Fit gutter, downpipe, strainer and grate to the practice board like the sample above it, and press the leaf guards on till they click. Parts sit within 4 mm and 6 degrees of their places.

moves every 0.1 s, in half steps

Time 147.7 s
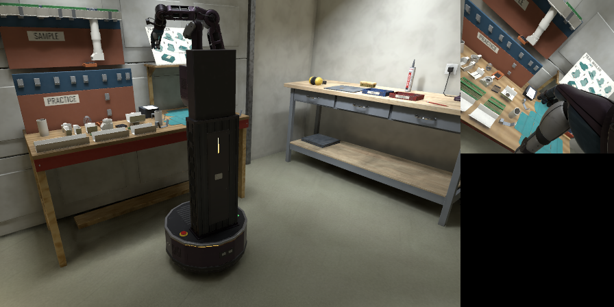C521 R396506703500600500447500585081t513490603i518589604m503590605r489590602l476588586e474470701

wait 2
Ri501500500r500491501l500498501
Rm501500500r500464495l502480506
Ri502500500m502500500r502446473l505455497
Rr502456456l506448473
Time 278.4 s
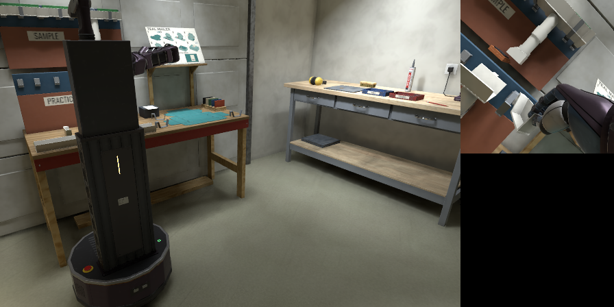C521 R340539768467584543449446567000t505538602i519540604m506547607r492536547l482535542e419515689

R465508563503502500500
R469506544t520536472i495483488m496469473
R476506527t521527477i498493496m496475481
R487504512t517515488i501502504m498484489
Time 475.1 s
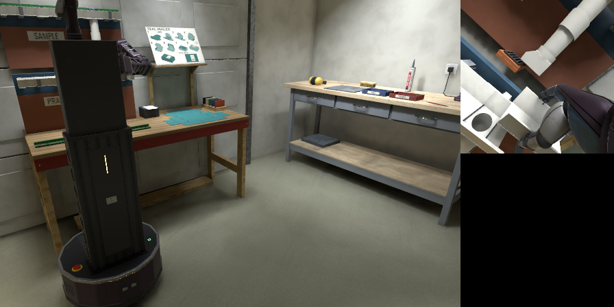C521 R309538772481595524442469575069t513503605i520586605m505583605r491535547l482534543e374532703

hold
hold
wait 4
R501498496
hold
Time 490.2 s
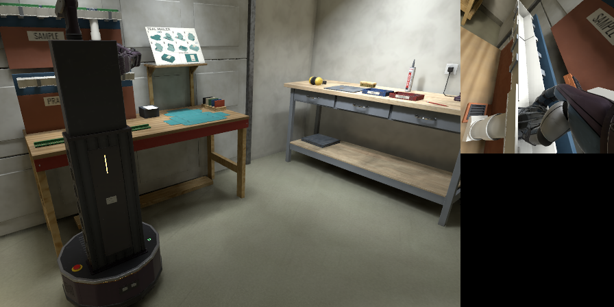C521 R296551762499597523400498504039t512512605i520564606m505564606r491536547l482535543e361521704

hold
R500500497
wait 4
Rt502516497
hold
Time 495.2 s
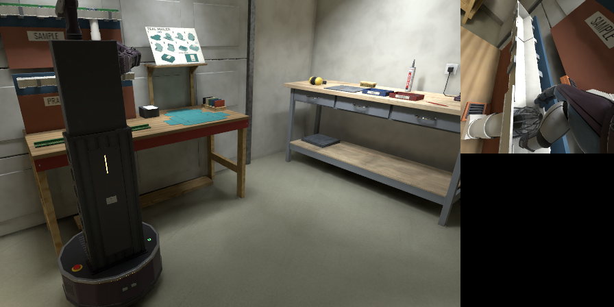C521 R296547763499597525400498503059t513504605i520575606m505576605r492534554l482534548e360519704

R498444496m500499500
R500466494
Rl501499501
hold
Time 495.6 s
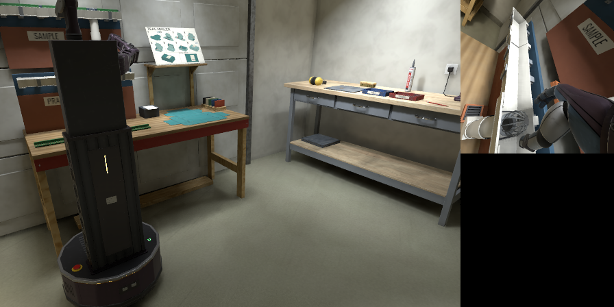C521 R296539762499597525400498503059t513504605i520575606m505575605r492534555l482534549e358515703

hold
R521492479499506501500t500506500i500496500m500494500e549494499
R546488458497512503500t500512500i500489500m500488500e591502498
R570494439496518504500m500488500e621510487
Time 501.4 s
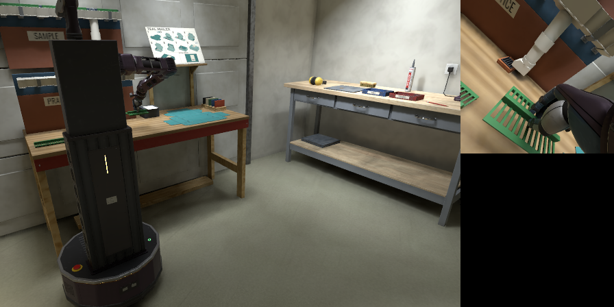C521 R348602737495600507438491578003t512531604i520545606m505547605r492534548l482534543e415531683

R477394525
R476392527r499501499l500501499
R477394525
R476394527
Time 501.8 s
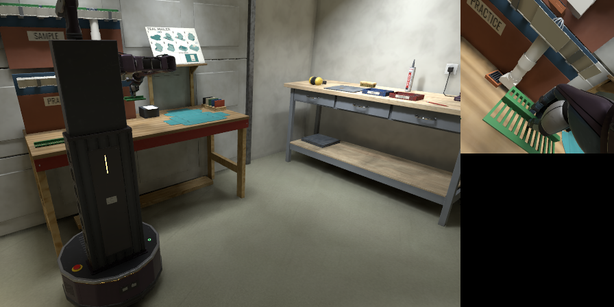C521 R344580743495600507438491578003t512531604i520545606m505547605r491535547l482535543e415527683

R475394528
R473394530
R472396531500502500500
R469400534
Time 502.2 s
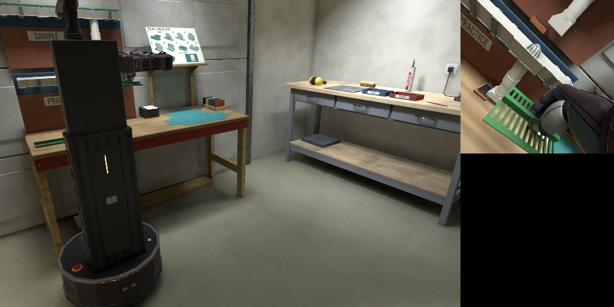C521 R339558749495600507438491578003t512531604i520545606m505547605r491535547l482535542e409525688

R463402542
R459406549
R451424558e424456537
R443444570503502500500
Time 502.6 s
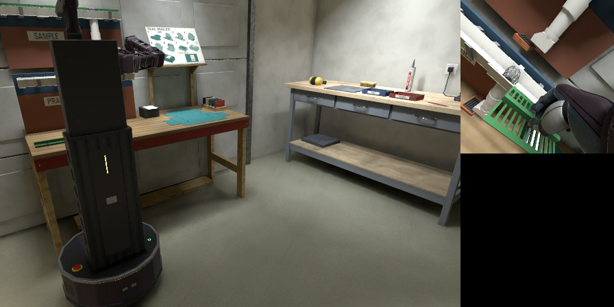C521 R330539760494600506438492578003t512531604i520545606m505547605r491535547l482535542e394519697

R439466574
R442492571
R454508558501502499500
R470518537
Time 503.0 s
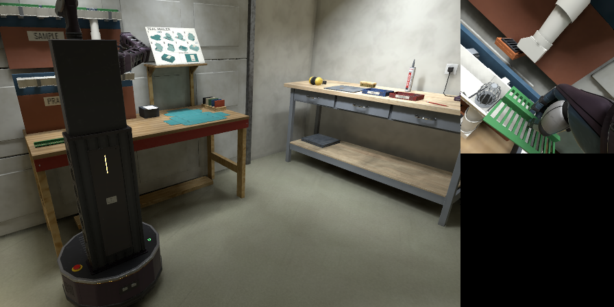C521 R318536774495600506439492579003t512531604i520545606m505547605r491535547l482535542e373514702

R486518519503502500500
R495512509
R499506501
hold
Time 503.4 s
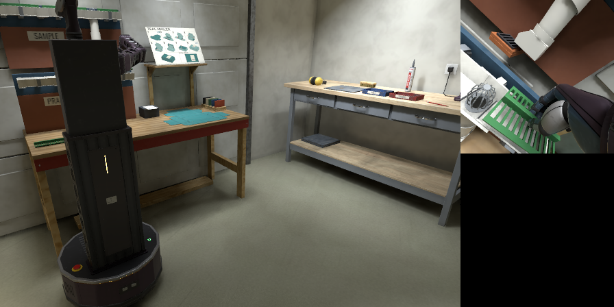C521 R316539777495600506439492579003t512531604i520545606m505547605r491535547l482535542e369515703

hold
hold
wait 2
R501498496
hold
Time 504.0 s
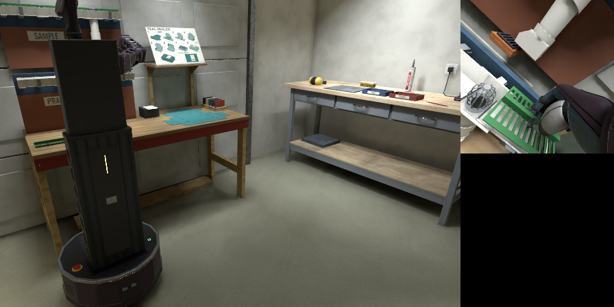C521 R316539777495600507440491579003t512531604i520545606m505547605r491535547l482535542e369515703

R500498494
hold
Rt504519493i497488495m500493497r500501500
R500500497500502500500
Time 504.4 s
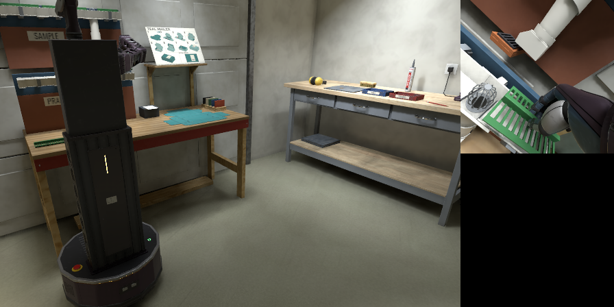C521 R316539777495600507440491579003t513531604i521545606m505547605r491536547l482535542e369515703

R497510500503506500500
R496520502506510500500
R496520499504508498500
R500518497
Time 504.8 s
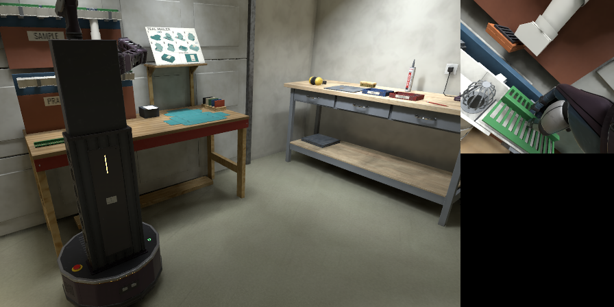C521 R316543778496599509444490582003t513531605i521545606m505547605r491536547l482535542e370517703

R500516497
R500514497
hold
R498502496
hold
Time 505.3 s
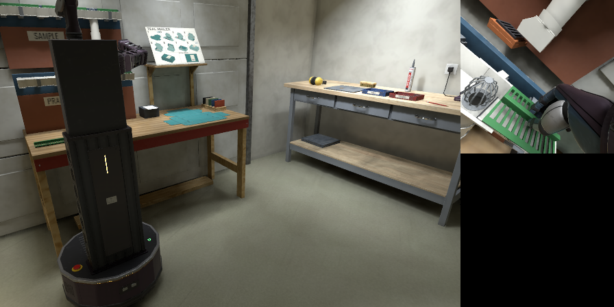C521 R316545778496599510444490582003t513531605i521545606m505547605r491536547l482535542e371518703

hold
R500510497
R500520497
R500528497
R499536499
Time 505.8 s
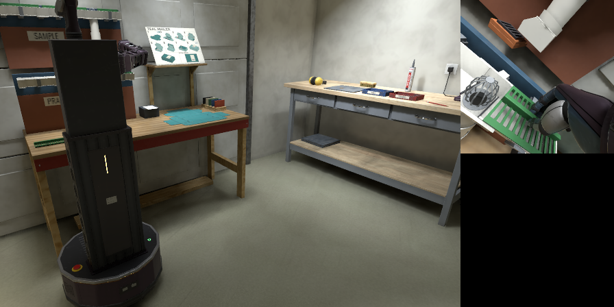C521 R316546778495599510444488582003t512532604i521546606m505547605r491536547l482535542e371519703

R497538500t502518493i497489496m499491496
R499538501
R497538503497500497500
R497536503
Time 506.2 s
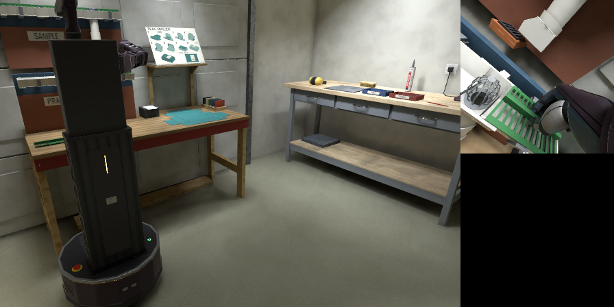C521 R316546777494599511444488582003t511533604i521548607m504549606r491536547l482535542e372520703

R497526503
R497514503
R497500503
R497492503
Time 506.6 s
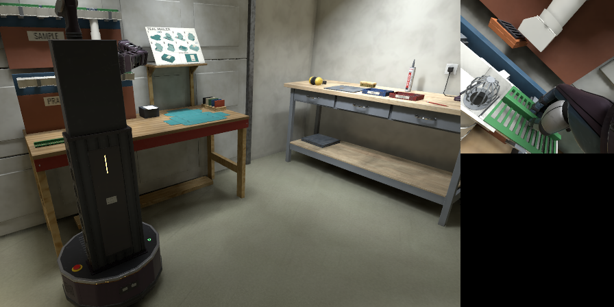C521 R316546778496599509444490582003t512532604i521546606m504548606r491536547l482535542e371519703

R497490500e500486497
R498490496e501488499
hold
hold
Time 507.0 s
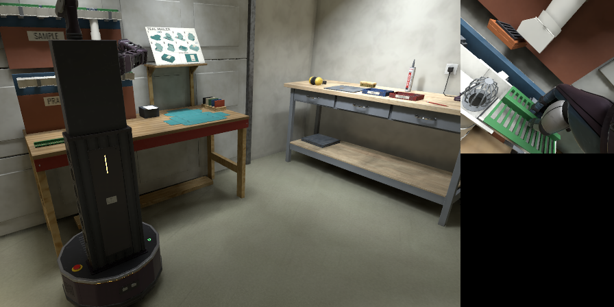C521 R316545778496599509444490582003t512531604i521546606m504547606r491536547l482535542e371517703

R500496497
hold
hold
R500502497
R500506497
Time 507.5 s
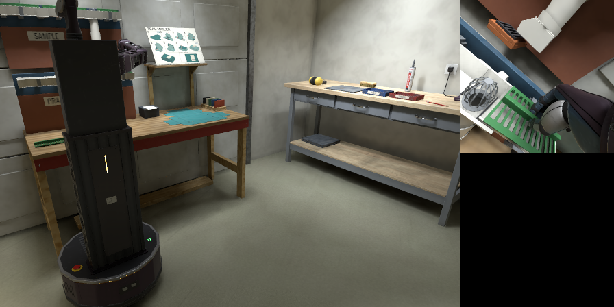C521 R316545778496599509444490582003t512531604i521546606m504547606r491536547l482535542e371517703

hold
hold
R500500497
Ri497490496m500492496
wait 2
Rt501510497i499495498m500496498
R500498497t500499500i501500500m499500500
Rt500498500i500502500m500502500
Rt500496500i500504500m500504500
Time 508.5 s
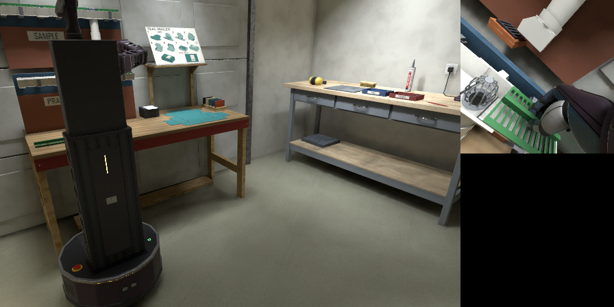C521 R316545778496599509444490582006t512529605i521547607m504548606r491536547l482535542e371518703

Rt500490499i499512499m500510499r500500501l500499501
R498498496t501485499i499515499m500512499r500500503l500498504
Rt501485499i499511499r500499503l500499503
Rt501492500i499505500m501504500r500498505l501499505
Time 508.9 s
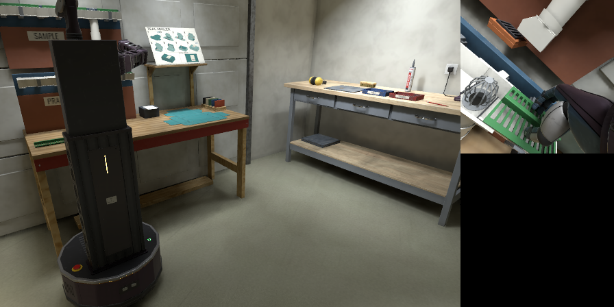C521 R316545778496599509444490582033t512515604i520561605m505560605r491535550l481534545e371518703

R500494494t500499501r500499503
R506478481t500502501i500499500r500500503l501499503
R513464464t500504500r500500502l500499502
R524474433t500503500l500500502
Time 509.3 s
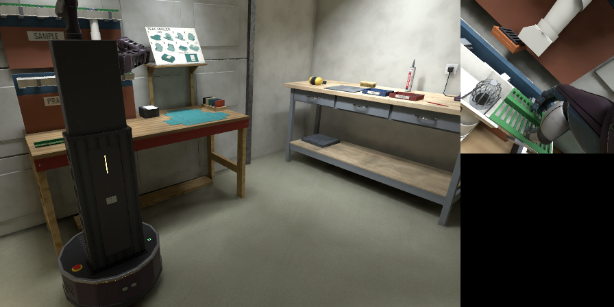C521 R317541773496599510444490582032t513516604i520561605m505561605r492534554l482533549e375517702

R533496406r500500501
R532516395r500500501
R522530397497498500500
R502548405r500499501
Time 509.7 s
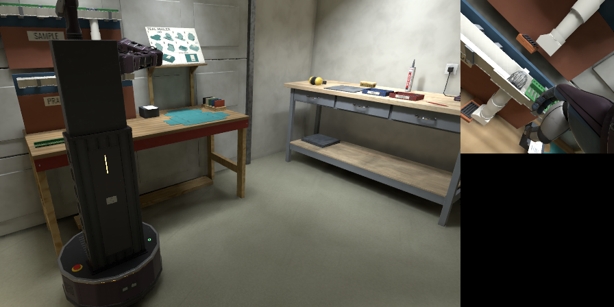C521 R323545752496599510444489582030t513518605i520561605m505561605r492534555l482533550e394519697

R480566418497498500500
R463578430497498500500
R453586442497498500500e495520506
R448586453497498500500e479518511
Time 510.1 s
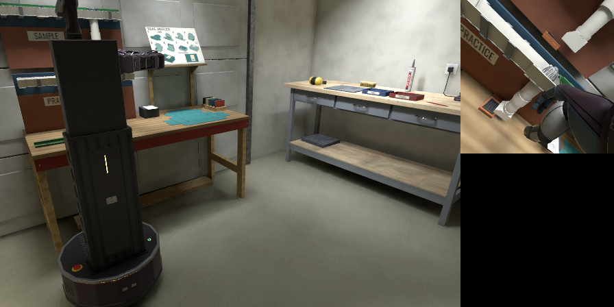C521 R316562739495599509443490581030t513518605i520561605m505561605r492534556l482533550e397524696

R444586461
R441588464
R441584467500498500500
R450570475
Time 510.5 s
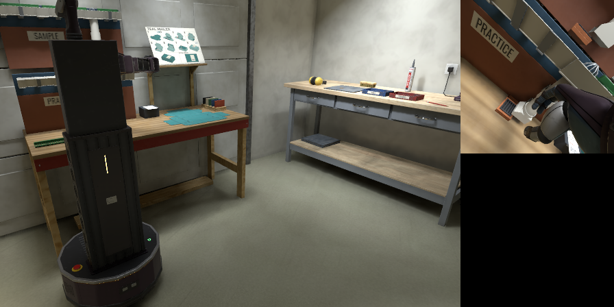C521 R305578732496600508442491581030t513518605i520561605m505561605r492534556l482533550e388530699

R463550481500498500500
R481526488
hold
hold
hold
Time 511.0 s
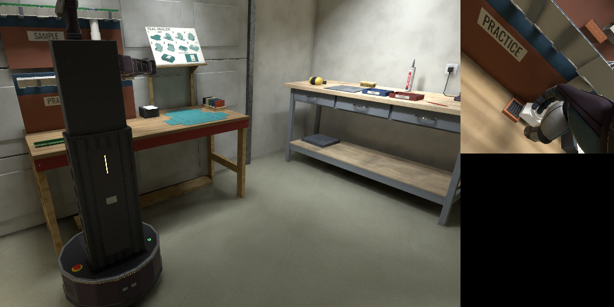C521 R301585730496600508442491581030t513518605i520561605m505561605r492534556l482533550e383534700

hold
hold
R499498499
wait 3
B499503500
B497513500
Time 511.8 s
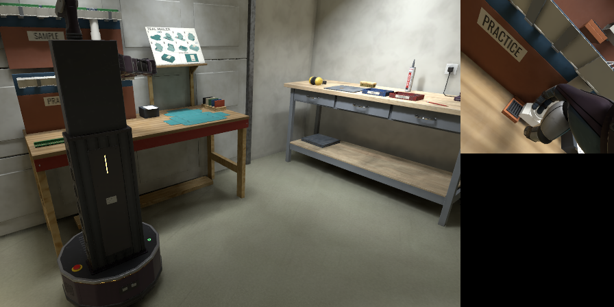C521 R300585730495600508442491581030t513518605i520561605m505561605r492534556l482533550e383534700

B495527500
R494496492 B493541500
B491550500
B489557500
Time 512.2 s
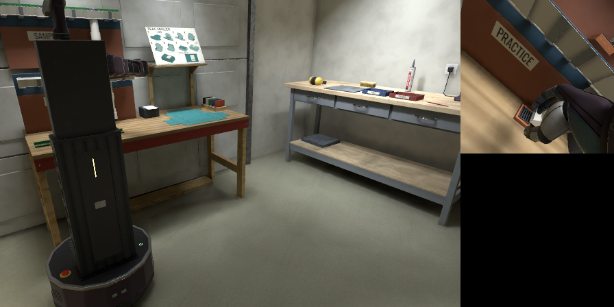C521 R289585718496600508442491581030t513518605i520561605m505561605r492534556l482533550e371534688

B488559500
R504500501 B488558500
B490552500
B492543500
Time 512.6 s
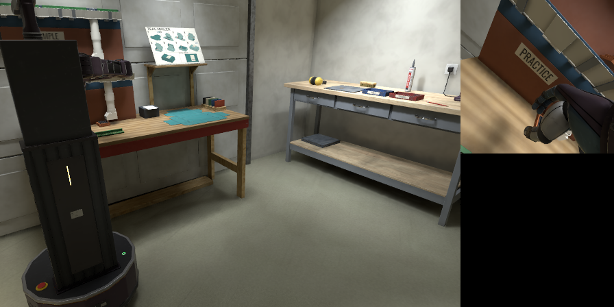C521 R272585699496600508441491581030t513518605i520561605m505561605r492534556l482533550e356534669

B494533500
B497518500
hold
R504502504499500501500
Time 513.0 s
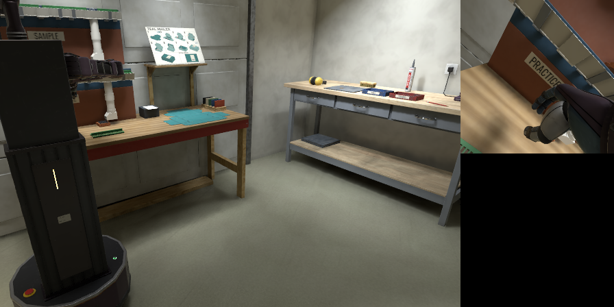C521 R266585692496600508442491581030t513518605i520561605m505561605r492534556l482533550e349534662

hold
hold
hold
hold
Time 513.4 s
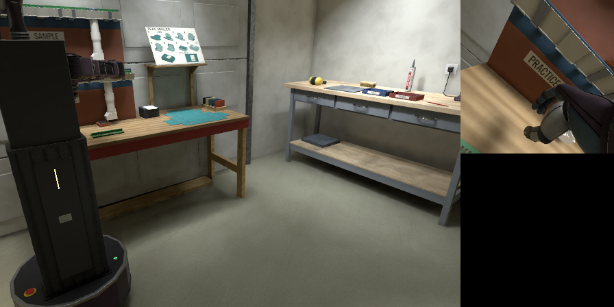C521 R266585692495600508442491581030t513518605i520561605m505561605r492534556l482533550e349534662

hold
hold
R493516478
R486536458
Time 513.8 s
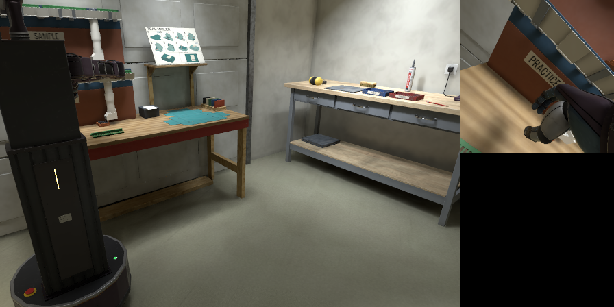C521 R266586691495600508442491581030t513518605i520561605m505561605r492534556l482533550e349535662

R481554440500498500500
R477564429
R477570423
R477570423
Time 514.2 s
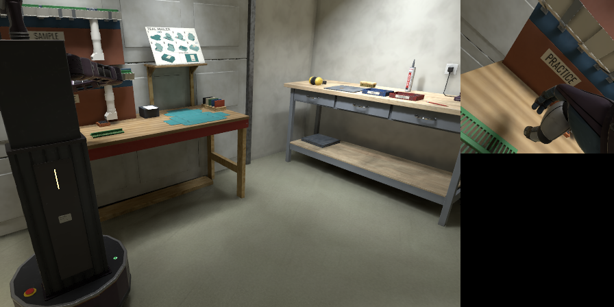C521 R262599677495600508441491580030t513518605i520561605m505561605r492534556l482533550e344543662

R477568426500498500500e466546493
R476568431e465546491
R480568442e468548488
R486564458e477542487
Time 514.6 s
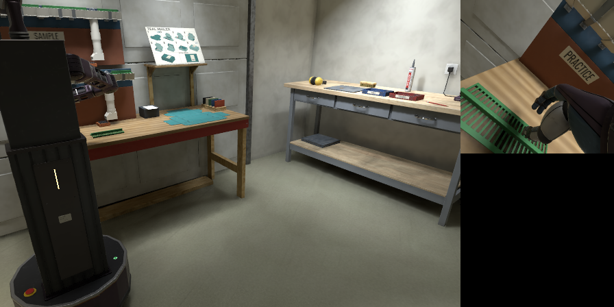C521 R257614664495600508440491580030t513518605i520561605m505561605r492534556l482533550e337553660

R492550476499498501500
R497532489
R498518496500500500500
R499510499
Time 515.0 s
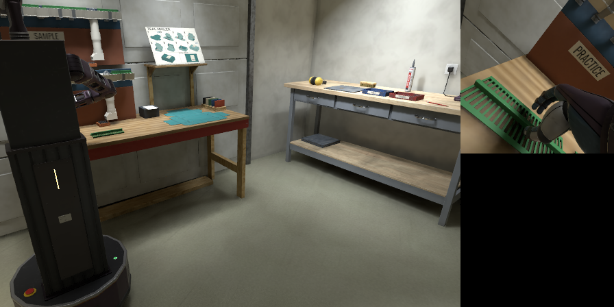C521 R257622661495600507440491579030t513518605i520561605m505561605r492534556l482533550e335558658

hold
hold
hold
R499508499t500505500i500495500m500495500
R497520500
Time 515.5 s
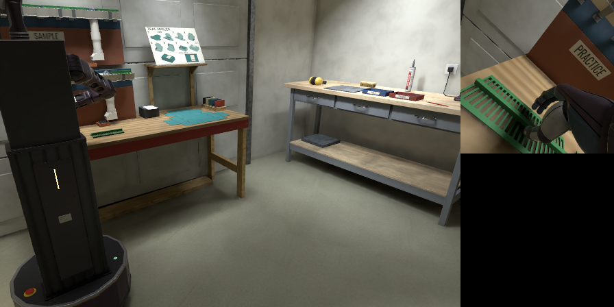C521 R256623661495600507440491579030t513518605i520560605m505560605r492534556l482533550e335559658

R497526500t500505500i500495500m500495500
R497526500t500505500i500495500m500495500
R499520499t500504500i500495500m500495500
R499514499t500504500i500494500m500495500
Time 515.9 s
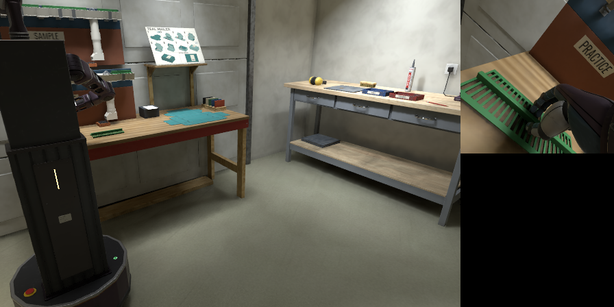C521 R256628661495600507440491579016t513525605i520553606m505553605r492534556l482533550e334562656

Rt500505500i500494500m500495500
Rt500505500i500494500m500495500
Rt500505500i500494500m500495500
Rt500505500m500495500
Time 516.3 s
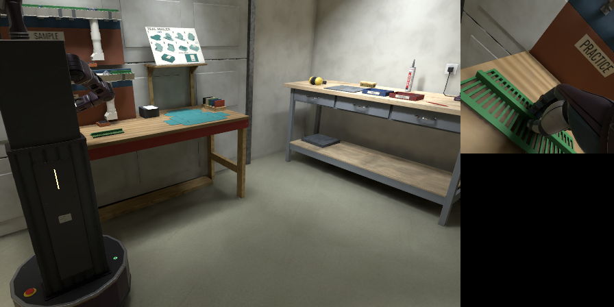C521 R256629661495600507440491579006t513529605i520547606m505548606r492534556l482533550e333562656

Rt500504499i499497499m500498499
Rt501511496i498494497m499496497r500500498l500500498
Rt502518493i498491496m499493496
Rt502519492i498490496m499492496r500500497l501500498
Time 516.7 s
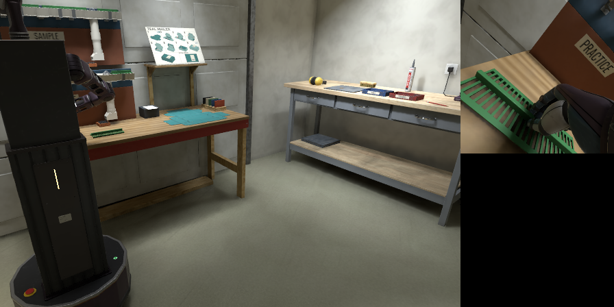C521 R256629661495600507440491580003t513531605i520546606m505547605r492534554l482533549e333562656

R499496499l501500498
R499480499i497489496m500491496r500500498
R500458500r500500498l500500498
R505434507r500500498l500500498e514462518
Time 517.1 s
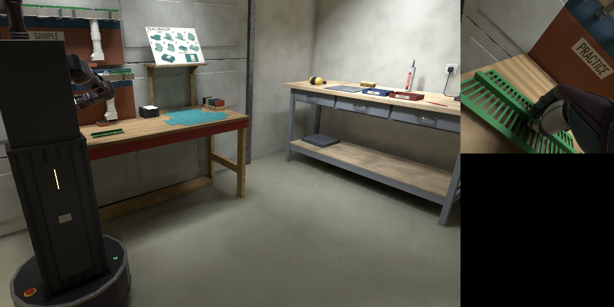C521 R256623661494600507440491580003t513530604i519546606m506546605r492533551l482533546e334560657

R508416515e518448522
R513408530i498490496m498492496r500500498l500501498e528444520
R521406543e538438518
R524404551e542436513
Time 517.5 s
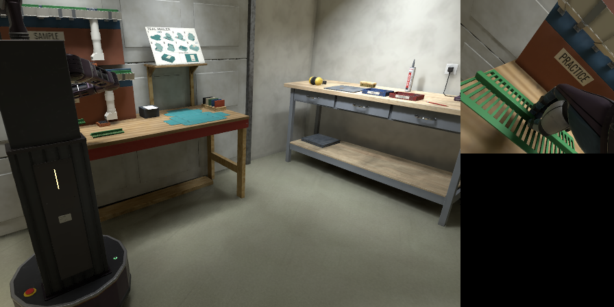C521 R259607668494600507440491580003t513530604i519546606m505546605r492533549l482534545e340549661

R524406551r500501498l500501498e540436509
R524406554
R524406554
R524406554
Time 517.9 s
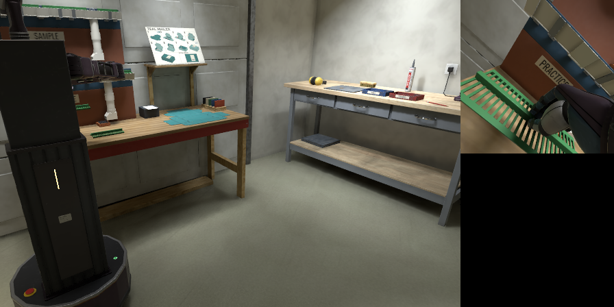C521 R265585681495600507440491579003t512530604i519546606m504546605r492534548l482535543e348536662

R524408551r500501500
R523406555
R522408557
R519410560
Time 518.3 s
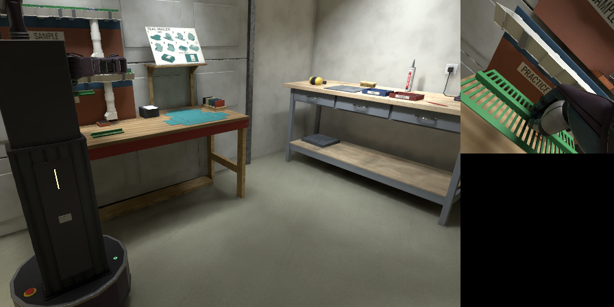C521 R270566693495600507440491579003t512530604i519546606m504546605r492535548l482535543e353528662

R518410561r499501499
R514412569e490462502
R508420572
R503426578
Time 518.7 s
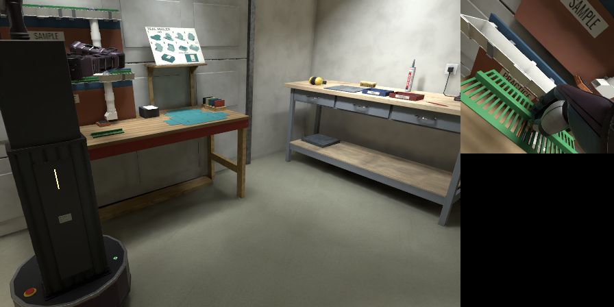C521 R272548708495600506440492579003t512530604i519546606m504546605r491536547l482535543e351520662

R496434582
R488444589
R478454593
R474472589
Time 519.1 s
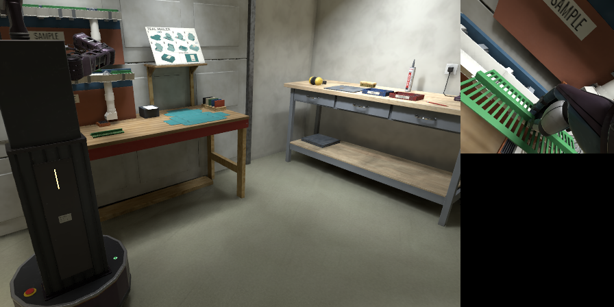C521 R269537727494600506440492579003t512530604i519546606m504546605r491536547l482535543e338515665

R475486579
R481502555
R486512528
R494514513
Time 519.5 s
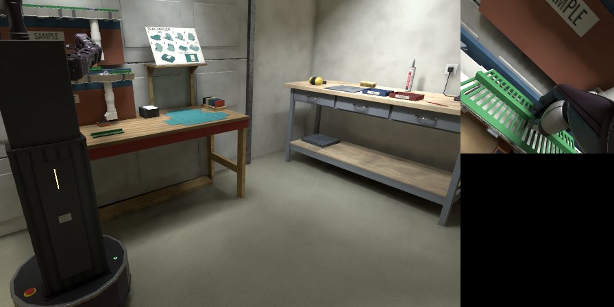C521 R266538738495600506440492579003t512530604i519546606m504546605r491536547l482535543e321513665

R496508504
hold
R498500496
hold
